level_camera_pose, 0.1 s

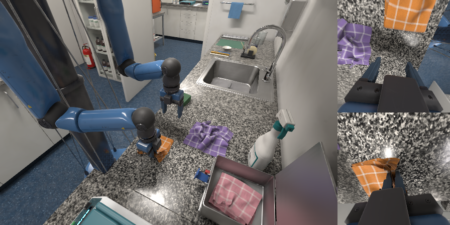R -67 566 382, 5 99 10, -45 11 -89, 12. L 19 489 556, 4 100 -2, -89 4 45, 71. Base. Camera 580, 0 66 75, 100 -1 0
R483641346505599510455511411012 L505622389504600498411504545071 B500500500

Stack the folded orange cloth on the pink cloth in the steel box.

R483642346505599510455511411006
